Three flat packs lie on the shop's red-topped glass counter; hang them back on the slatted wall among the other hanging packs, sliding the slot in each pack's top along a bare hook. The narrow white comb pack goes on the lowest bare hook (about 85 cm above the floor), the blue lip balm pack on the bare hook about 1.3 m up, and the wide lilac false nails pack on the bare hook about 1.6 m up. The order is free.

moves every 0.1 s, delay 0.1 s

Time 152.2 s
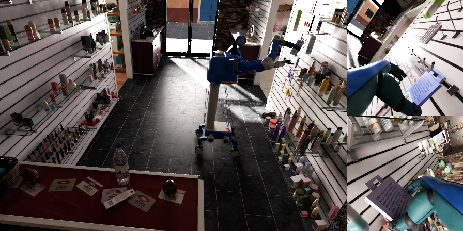C532 R813652825590538522524500403079t516500624i521593626m505594624e729678779 L854719905599512492492501400078t515500625i521407625m504407625e754751936

R498504497 L457498515501504507500
R499504497 L459499520503507510500e488517525
R499504498 L463498522503509512500e490512526
R498504498499501499500 L465498524503509513500e491508524
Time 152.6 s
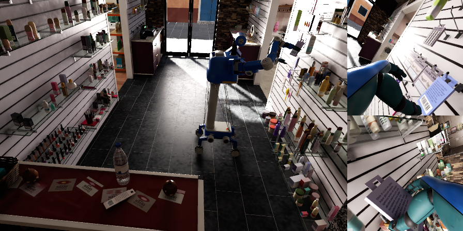C532 R813655822590539522524499403079t516500624i521593626m505594624e727679776 L834719912595526483482502402078t515500625i521407625m504407625e747761947

R498504497 L465497525504510514500
R498504497 L466497524504510514500
R499504497 L466497523503510514500
R499504497500501500500 L467498522503510514500e497499517
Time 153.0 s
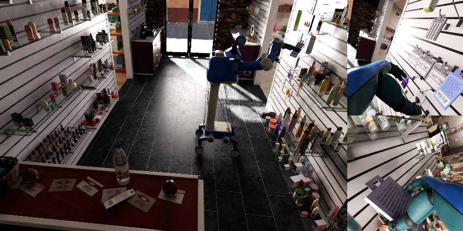C532 R812657821590538521523498403079t516500624i521593626m505594624e726680775 L821719921586543473468502405078t515500625i521407625m504407625e744763954

R498504497 L469497521503509513500e498501507
R498503498 L474498518503507511500e495510481
L486499509e496510476
L496499502501501502500e499504489
